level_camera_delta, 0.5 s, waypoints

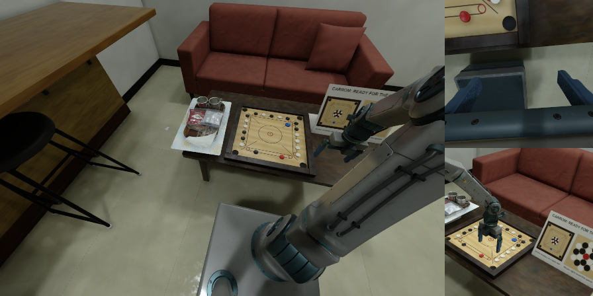R 456 553 348, 0 100 0, 97 0 -23, 110. Base. Camera 1265, 0 82 58, 100 0 0

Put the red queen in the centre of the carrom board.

B526500500
